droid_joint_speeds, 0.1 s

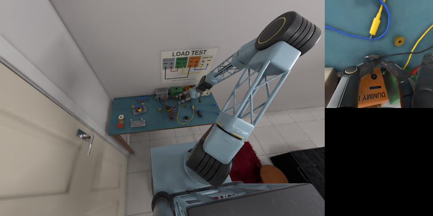R joints 46 46 27 119 -2 13 -123, 637 -153 827, 23 24 -94, -16 96 21, 0, tips 0 -12 176, 30 121 161, 0 11 178, -30 126 155. Torso joints 521. Camera 12 195 1665, 55 -9 -83, -15 -99 0

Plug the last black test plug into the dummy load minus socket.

[-0.20, -0.10, -0.18, -0.10, -0.10, 0.34, 0.06, 0.99, 0.000, 0.000, 0.000, 0.000, 0.000, 0.000, 0.000, 0.000, 0.000, 0.000, 0.000, 0.000, 0.000]
